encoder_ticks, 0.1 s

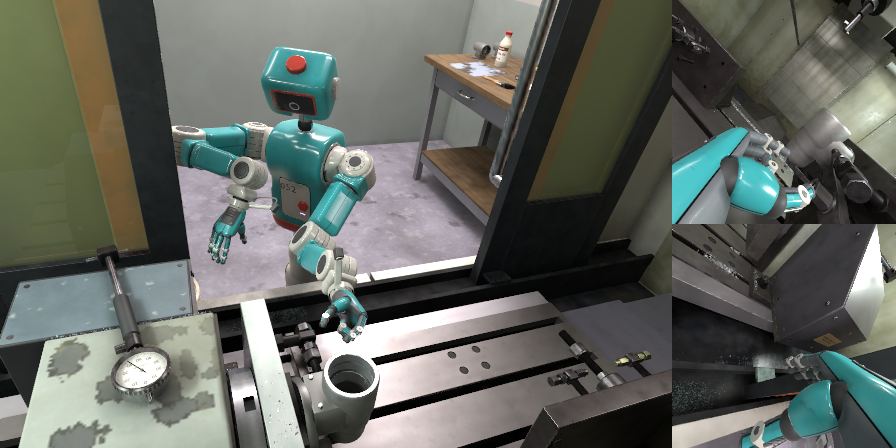R joints 111 16 -90 103 -112 88 -93, 374 22 979, 0 0 -100, 100 0 0, 63, tips 10 -8 81, 14 69 82, 3 70 83, -8 70 80, -19 69 68. L joints 64 -7 42 82 -18 -31 77, 527 336 1061, 99 -5 13, -7 -99 13, 21, tips 10 -9 82, 10 -51 83, 4 -28 48, -7 -27 43, -15 -27 38. Torso joints 306. Camera 952 508 1568, -75 -33 -57, -45 89 7
3309,2234,1020,3221,769,3054,991,63,10,-8,81,14,69,82,3,70,83,-8,70,80,-19,69,68,2775,1964,2526,2976,1841,1695,2929,21,10,-9,82,10,-51,83,4,-28,48,-7,-27,43,-15,-27,38,306

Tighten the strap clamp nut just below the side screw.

3309,2234,1020,3221,768,3054,991,63,10,-8,81,14,69,82,3,70,83,-8,70,80,-19,69,68,2795,2042,2488,2939,1951,1518,3085,21,11,-10,82,11,-52,83,4,-28,48,-7,-27,43,-14,-26,38,306
